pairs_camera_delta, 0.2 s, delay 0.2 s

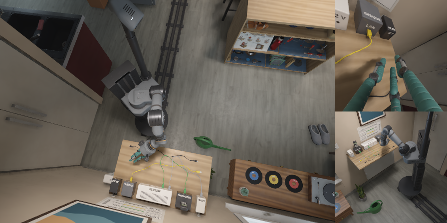R -258 355 1236, -72 57 41, -49 2 -87, 30. Base. Camera 1368, -6 -26 -96

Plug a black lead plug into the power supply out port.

position x=+8 y=-31 z=+13 rotation rx=+1.2 ry=+4.3 rz=+16.7
